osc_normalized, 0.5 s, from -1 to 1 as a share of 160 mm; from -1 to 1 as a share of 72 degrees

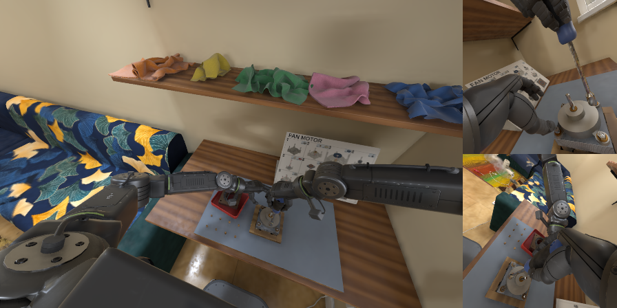R 403 -37 266, -7 -6 -100, 17 98 -7, 21, tips 13 21 104, 21 53 106, 5 55 105, -9 36 47, -18 35 43. L 477 7 152, -2 -52 -85, -52 73 -44, 49, tips 13 -8 104, 20 -70 106, 5 -70 105, -8 -34 55, -18 -33 50. Base. Camera 130 28 753, 66 23 -71, 33 -94 0

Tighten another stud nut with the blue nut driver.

[-0.013, -0.189, -0.001, 0.005, 0.008, 0.581, 0.87, 0.000, 0.000, 0.000, 0.000, 0.000, 0.000, 0.000, 0.000, 0.000, 0.000, 0.000, 0.000, 0.000, 0.000, 0.000, 0.003, -0.006, 0.001, 0.000, 0.000, 0.000, -0.23, 0.000, 0.000, 0.000, 0.000, 0.000, 0.000, 0.000, 0.000, 0.000, 0.000, 0.000, 0.000, 0.000, 0.000, 0.000, 0.000, 0.000, 0.000]
